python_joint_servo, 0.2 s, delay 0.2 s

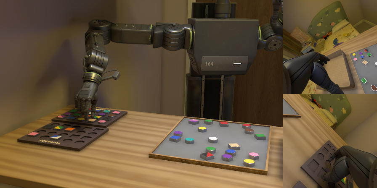R joints 64 101 -81 107 66 -42 39, 423 -535 55, 0 -1 -100, 95 -33 0, 22, tips 12 15 105, 13 64 105, 5 37 62, -8 34 55, -18 33 49. L joints 145 24 -115 95 106 -72 65, 510 55 373, 0 0 -100, -100 0 0, 81, tips 13 10 103, 18 -89 104, 3 -90 105, -11 -90 102, -24 -88 86. Torso joints 619. Base. Camera 1631 -427 415, -97 5 -23, 5 100 1
right.servo_j([1.124, 1.762, -1.407, 1.873, 1.154, -0.728, 0.681])
right.gripper.move(0.022)
right.move_thumb(0.012, 0.015, 0.105)
right.move_index(0.013, 0.064, 0.105)
right.move_middle(0.005, 0.037, 0.062)
right.move_ring(-0.008, 0.034, 0.055)
right.move_little(-0.018, 0.033, 0.049)
left.servo_j([2.533, 0.418, -2.007, 1.661, 1.845, -1.255, 1.135])
left.gripper.move(0.081)
left.move_thumb(0.013, 0.010, 0.103)
left.move_index(0.018, -0.089, 0.104)
left.move_middle(0.003, -0.090, 0.105)
left.move_ring(-0.011, -0.090, 0.102)
left.move_little(-0.024, -0.088, 0.086)
torso.move(0.619)
base.move(0.000, 0.000, 0.000)

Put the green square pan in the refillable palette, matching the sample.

right.servo_j([1.117, 1.722, -1.398, 2.229, 0.877, -0.909, 1.055])
right.gripper.move(0.023)
right.move_thumb(0.013, 0.015, 0.105)
right.move_ring(-0.008, 0.034, 0.056)
right.move_little(-0.018, 0.032, 0.050)
left.servo_j([2.533, 0.417, -2.007, 1.660, 1.845, -1.255, 1.136])
